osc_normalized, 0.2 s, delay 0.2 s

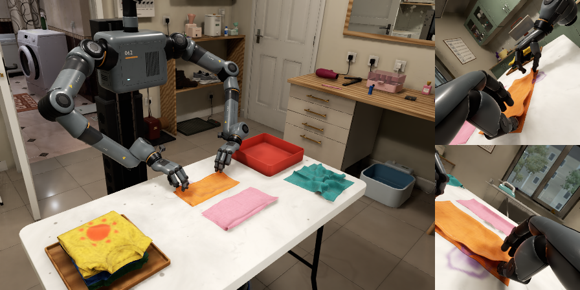R 528 -113 28, 44 17 -88, 89 9 46, 19, tips 17 29 124, 25 65 125, 6 65 125, -13 41 67. L 530 98 29, 18 -48 -86, -37 77 -51, 20, tips 17 -28 123, 25 -65 124, 6 -65 124, -13 -41 66. Base. Camera 1385 -797 735, -63 65 -43, 70 71 4

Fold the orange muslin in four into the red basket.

[-0.058, -0.001, -0.002, -0.010, 0.044, 0.012, 0.56, 0.000, 0.000, 0.000, 0.000, 0.000, 0.000, 0.000, 0.008, 0.000, 0.000, 0.000, 0.000, -0.039, 0.040, -0.003, 0.048, 0.016, -0.014, 0.55, 0.000, 0.000, 0.000, 0.002, -0.006, 0.000, 0.000, -0.006, 0.000, 0.000, 0.000, 0.000, 0.000, 0.000, 0.000]
